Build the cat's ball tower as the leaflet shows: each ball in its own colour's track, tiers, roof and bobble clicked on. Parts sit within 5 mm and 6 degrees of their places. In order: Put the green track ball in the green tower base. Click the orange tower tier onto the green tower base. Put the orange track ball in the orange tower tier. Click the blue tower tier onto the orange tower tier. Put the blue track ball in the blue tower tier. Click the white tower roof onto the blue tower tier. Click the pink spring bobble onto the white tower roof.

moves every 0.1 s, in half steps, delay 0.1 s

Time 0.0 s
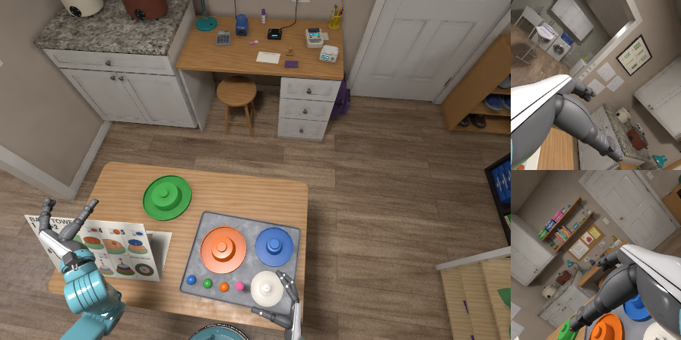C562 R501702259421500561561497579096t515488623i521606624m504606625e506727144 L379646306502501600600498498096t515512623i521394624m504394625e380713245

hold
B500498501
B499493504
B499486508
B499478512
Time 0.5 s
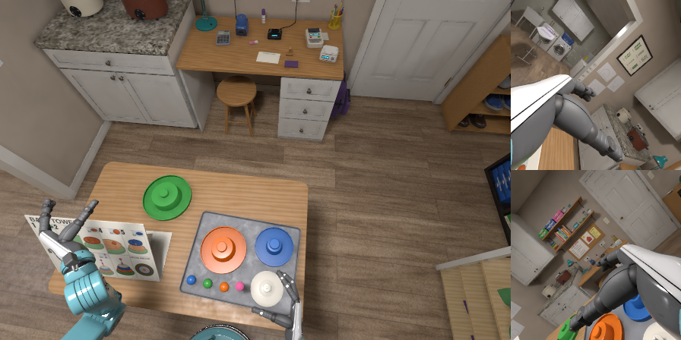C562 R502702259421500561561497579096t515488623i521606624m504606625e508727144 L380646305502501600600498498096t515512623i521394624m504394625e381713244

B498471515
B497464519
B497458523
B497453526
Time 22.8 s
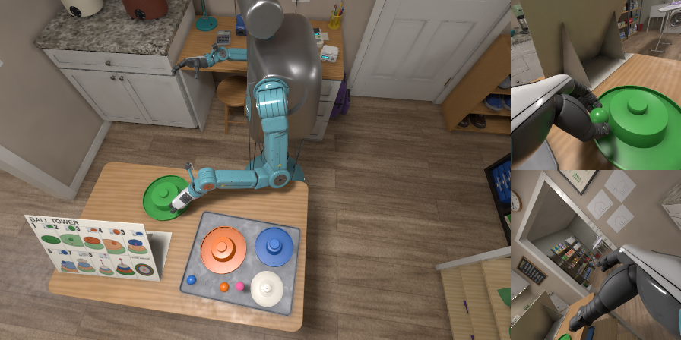C562 R407710493470500405405497530096t515488623i521606624m504606625e512729552 L408750348456585530557500582029t515475624i521432625m504431625e511733370

L500528503
L500540503
L498546501
L500540500
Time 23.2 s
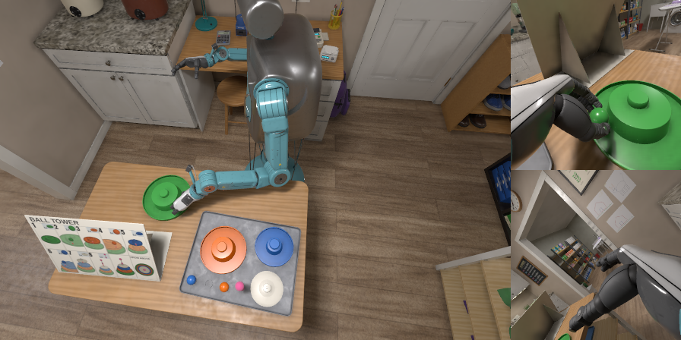C562 R407710493470500405405497530096t515488623i521606624m504606625e512729552 L408756349456585530557500582029t515475624i521432625m504431625e512733371

L501530502
L501516502
hold
hold
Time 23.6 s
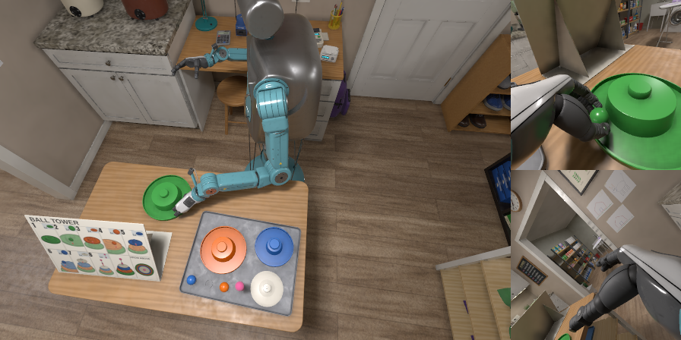C562 R407710493470500405405497530096t515488623i521606624m504606625e512729552 L408762349456585530557500582029t515475624i521432625m504431625e513734373

L499500498t501487497i500508498m501505499
L499502498t500496499i500503499m500502499
L500500500t500501500i500499500m500499500
L500498500t500501500i500499500m500499500
L500496500t500501500i500498500m500498500
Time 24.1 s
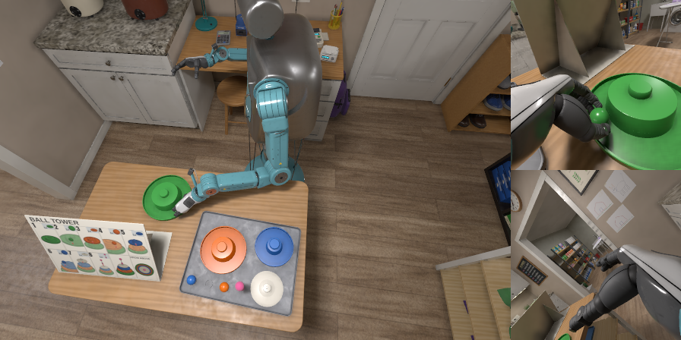C562 R407710493470500405405497530096t515488623i521606624m504606625e512729552 L408762349456585530557500582031t515476624i521431625m504430625e513734373

L500494500t500502500i500498500m500497500
L500480500t500506500i500494500m500494500
L503462498t500511500i500489500m500490500
L518440487500496500500t500515500i500485500m500486500
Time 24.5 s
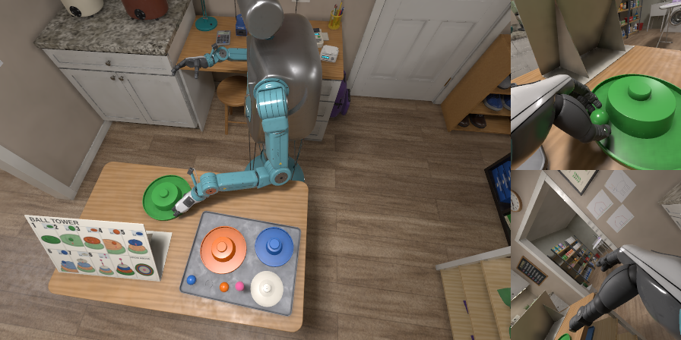C562 R407710493470500405405497530096t515488623i521606624m504606625e512729552 L408760349456585530557500582038t515479624i521427625m504426625e513734373

L534428476499492498500t500517500i500483500m500484500
L551430462500490500500t500518500i500483500m500483500e528484470
L564438452500488500500t500518499i500486500m501483500
L574450445502486499500
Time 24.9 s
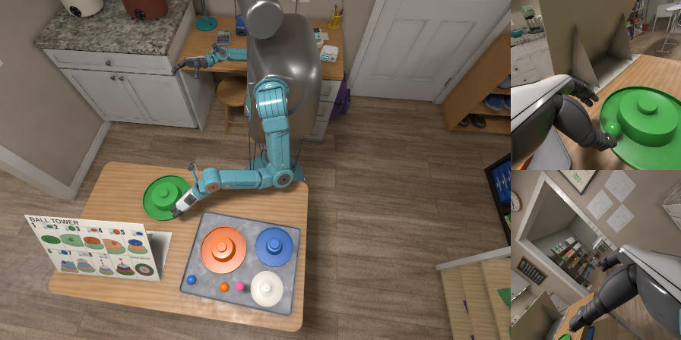C562 R407710493470500405405497530096t515488623i521606624m504606625e512729552 L414746344455585528553500585077t515499624i521407626m504407626e516732369

L577456443502486499500i500494499
L578464440500484500500
L580468439499482498500
L581474438499482498500
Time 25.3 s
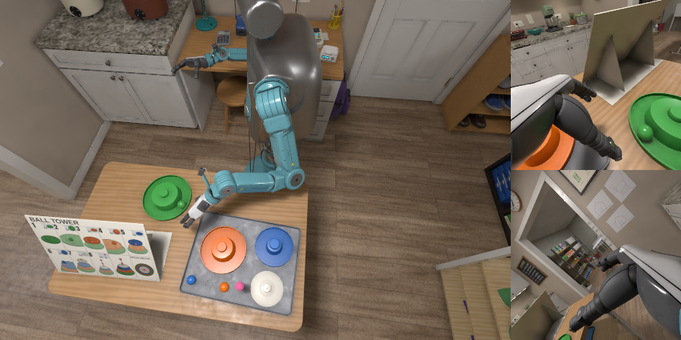C562 R407710493470500405405497530096t515488623i521606624m504606625e512729552 L430736331452585523543500590096t515511623i521396625m504396626e526728365

L581480438499484498500
L580486436500484500500
L582492435500484500500
L580500434500484500500
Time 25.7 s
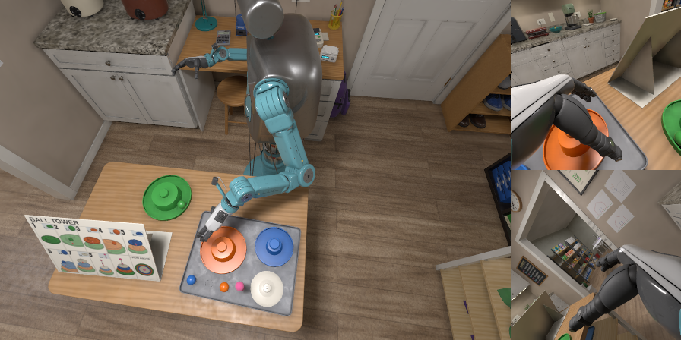C562 R407710493470500405405497530096t515488623i521606624m504606625e512729552 L447732317450585517532500595096t515511623i521396625m504396625e536725366

L579508435499486498500
L565524442499488498500
L545538453499490498500
L521542471500494500500
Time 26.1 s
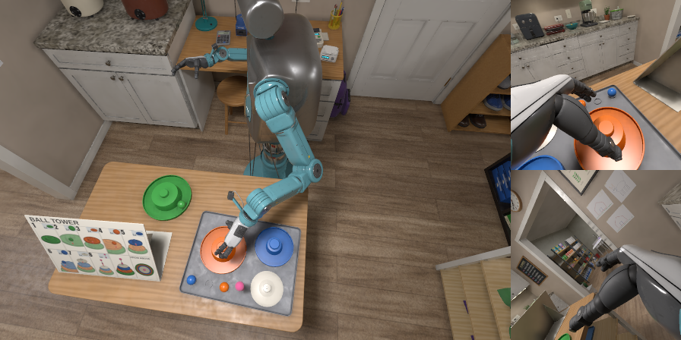C562 R407710493470500405405497530096t515488623i521606624m504606625e512729552 L463734304449585512522500598096t515511623i521396625m504396625e542722368

L504538488500496500500
L496524498
hold
hold
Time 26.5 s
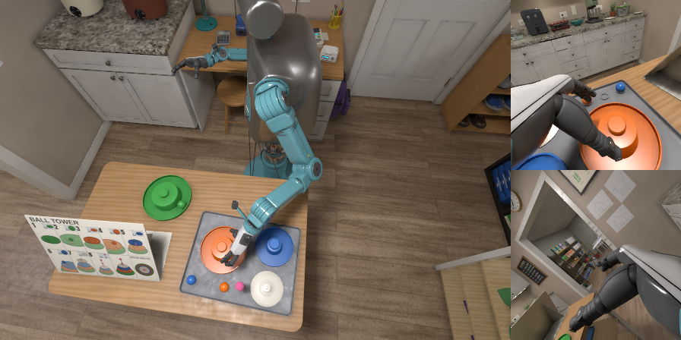C562 R407710493470500405405497530096t515488623i521606624m504606625e512729552 L465741299448585510519500598096t515511623i521396625m504396625e542724370

hold
L494512502
L490528502
L482544503
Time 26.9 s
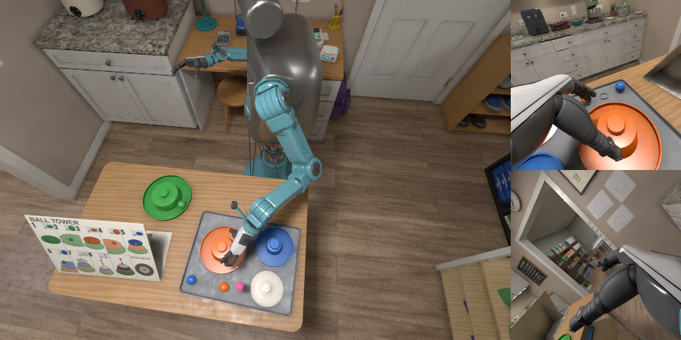C562 R407710493470500405405497530096t515488623i521606624m504606625e512729552 L465743300448585510519500598096t515511623i521396625m504396625e541724370

L476554504
L475558506
L477556506
L483544504
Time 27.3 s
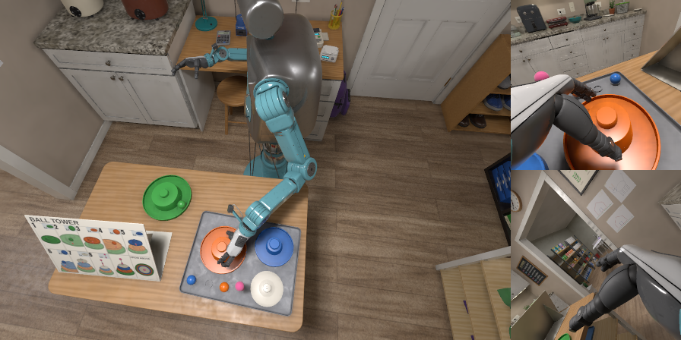C562 R407710493470500405405497530096t515488623i521606624m504606625e512729552 L460754301449585510519500598096t515511623i521396625m504396625e538727373

L490530502
L494514502
hold
hold
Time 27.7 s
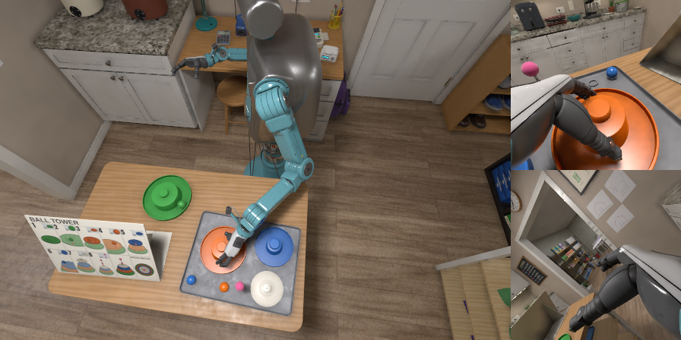C562 R407710493470500405405497530096t515488623i521606624m504606625e512729552 L458760301448585510519500598096t515511623i521396625m504396625e535729375

Lt500494501i500506501m500502500
Lt500488501i500511501m500508500
Lt500488501i500512501m500512500
Lt500498500i500504500m500511500
Lt501492502i500504501m499500500
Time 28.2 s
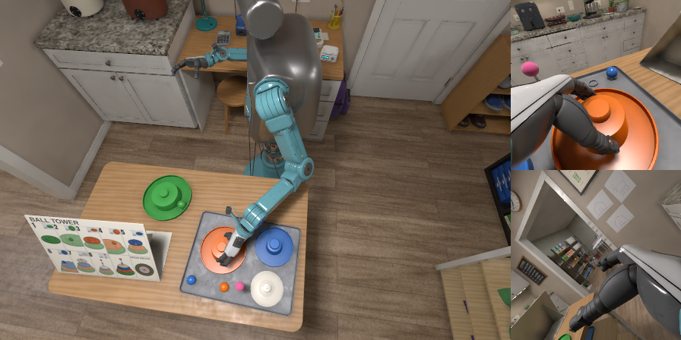C562 R407710493470500405405497530096t515488623i521606624m504606625e512729552 L458760301449585510519500598085t515504624i521405625m504403625e535729375

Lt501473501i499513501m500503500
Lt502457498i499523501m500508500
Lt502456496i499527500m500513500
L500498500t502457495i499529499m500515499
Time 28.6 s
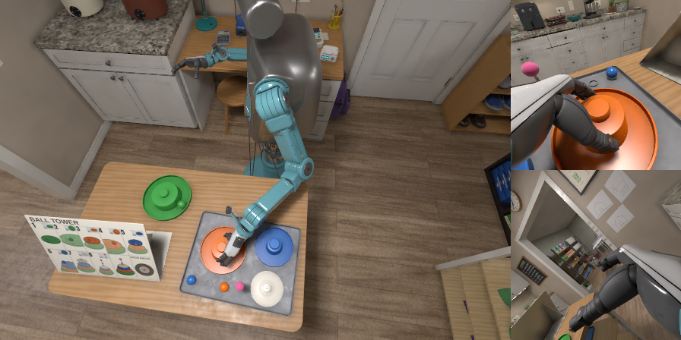C562 R407710493470500405405497530096t515488623i521606624m504606625e512729552 L458759301448585510519500598083t515500625i521404626m504402625e535729375

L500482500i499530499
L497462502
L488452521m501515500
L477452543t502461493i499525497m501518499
